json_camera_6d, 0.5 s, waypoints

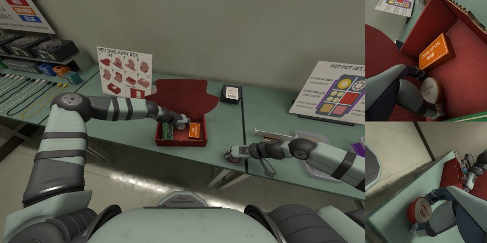R 251 177 609, 3 44 90, -98 -15 11, 46, tips 12 7 105, 21 65 105, 5 65 105, -8 34 51. L -7 28 712, -6 44 89, -91 34 -23, 65, tips 13 0 104, 20 -78 105, 6 -79 105, -8 -34 55. Base. Head 0 54. Camera 1433, 0 -59 -81
{"right": {"position": [0.251, 0.177, 0.609], "rotation": [-0.187, 0.883, -0.431, -0.982, -0.154, 0.110], "gripper": 0.046, "thumb": [0.012, 0.007, 0.105], "index": [0.021, 0.065, 0.105], "middle": [0.005, 0.065, 0.105], "ring": [-0.008, 0.034, 0.051]}, "left": {"position": [-0.007, 0.028, 0.712], "rotation": [0.402, 0.831, -0.384, -0.913, 0.336, -0.230], "gripper": 0.065, "thumb": [0.013, 0.000, 0.104], "index": [0.020, -0.078, 0.105], "middle": [0.006, -0.079, 0.105], "ring": [-0.008, -0.034, 0.055]}, "base": [0.000, 0.000, 0.000], "head": [0.002, 0.942]}

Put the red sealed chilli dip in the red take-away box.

{"right": {"position": [0.217, 0.117, 0.555], "rotation": [-0.199, 0.883, -0.425, -0.979, -0.163, 0.121], "gripper": 0.031, "thumb": [0.014, 0.026, 0.103], "index": [0.019, 0.053, 0.103], "middle": [0.005, 0.055, 0.103], "ring": [-0.008, 0.034, 0.048]}, "left": {"position": [-0.018, -0.030, 0.627], "rotation": [0.394, 0.832, -0.391, -0.917, 0.328, -0.227], "gripper": 0.065, "thumb": [0.013, -0.001, 0.104], "index": [0.020, -0.078, 0.105], "middle": [0.006, -0.078, 0.105], "ring": [-0.008, -0.034, 0.055]}, "base": [0.000, 0.000, 0.000], "head": [0.001, 0.942]}
